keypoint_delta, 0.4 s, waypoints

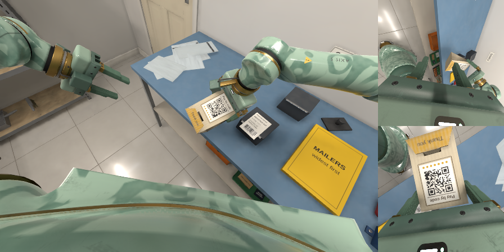R 120 381 298, -19 96 21, -41 -28 87, 103. L -214 304 304, 59 78 22, 72 -63 27, 60. Base. Camera 1363, 0 87 49, 100 0 0

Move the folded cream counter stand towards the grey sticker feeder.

R487519510578491563517496511 L474505498494498516499499508 B500500500
